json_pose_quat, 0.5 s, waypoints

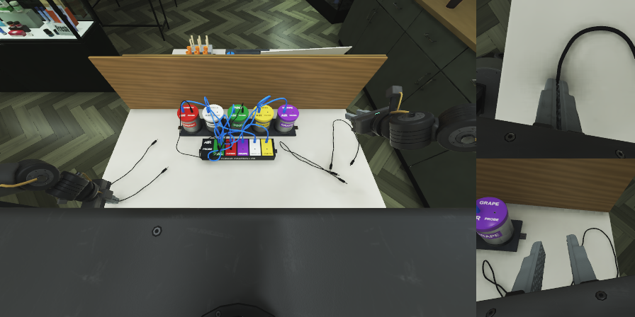R 516 -418 268, 80 0 -60, 19 -95 26, 28. L 261 527 19, 0 0 -100, 100 7 0, 2. Base. Head 0 63. Camera 113 1 705, 46 0 -89, 0 -100 0
{"right": {"position": [0.516, -0.418, 0.268], "rotation": [0.073, 0.883, 0.142, 0.441], "gripper": 0.028}, "left": {"position": [0.261, 0.527, 0.019], "rotation": [0.000, 0.680, 0.733, -0.003], "gripper": 0.002}, "base": [0.000, 0.000, 0.000], "head": [0.001, 1.097]}

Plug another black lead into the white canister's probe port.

{"right": {"position": [0.517, -0.419, 0.267]}, "left": {"position": [0.254, 0.557, 0.015], "rotation": [-0.001, 0.680, 0.733, -0.001], "gripper": 0.000}}
